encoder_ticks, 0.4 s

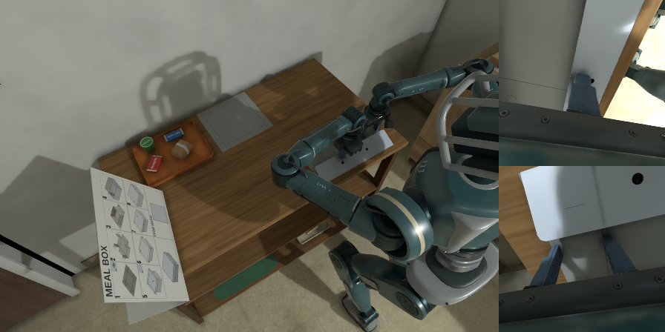R joints 87 37 -97 105 -95 82 -111, 441 -130 13, 1 0 -100, 2 100 0, 60. L joints 86 25 -91 108 -94 90 -6, 394 48 40, 0 2 -100, -100 -1 0, 0. Torso joints 301. Base. Camera -83 639 1075, 51 -22 -83, -50 -86 -8
3044,2467,944,3237,972,2981,786,60,3027,2329,1014,3275,977,3068,1974,0,301,0,0,2048

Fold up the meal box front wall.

3041,2467,942,3238,971,2979,784,60,3064,2317,1023,3212,1014,3079,1923,0,298,0,0,2048
